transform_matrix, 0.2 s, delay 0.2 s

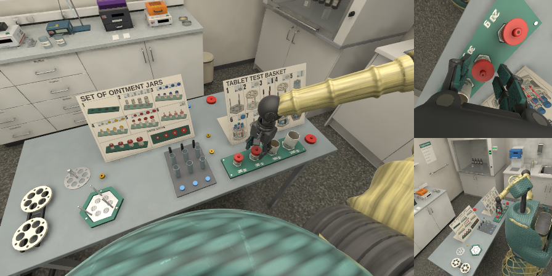R 484 -382 952, 0 0 -100, 92 38 0, 56. Base. Head -20 51. Camera 121 -27 1602, 59 -21 -78, -34 -94 0
matrix: -0.383 0.924 -0.003 0.484 0.924 0.383 -0.005 -0.382 -0.004 -0.004 -1.000 0.952; gripper: 0.056
base: 0.000 0.000 0.000
head: -0.343 0.895

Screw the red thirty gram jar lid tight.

matrix: -0.929 0.370 0.000 0.484 0.370 0.929 -0.001 -0.382 0.000 -0.001 -1.000 0.953
